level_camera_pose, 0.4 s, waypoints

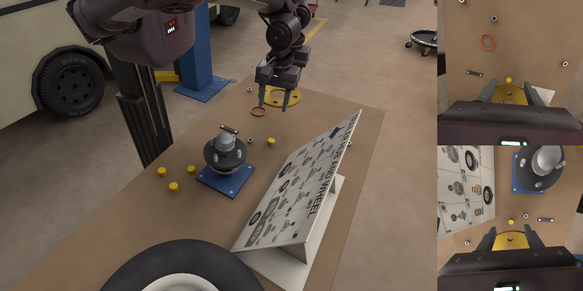R 147 437 605, 0 100 -1, -90 0 44, 60. L 208 437 732, 0 100 1, 90 0 -43, 60. Base. Camera 664, -3 71 71, 100 4 0
R537609401500600499410500544060 L552609433500600501590500457060 B500500500

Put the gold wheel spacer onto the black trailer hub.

R537609402501600501410500543060 L551609432500600500590500457060 B441407452
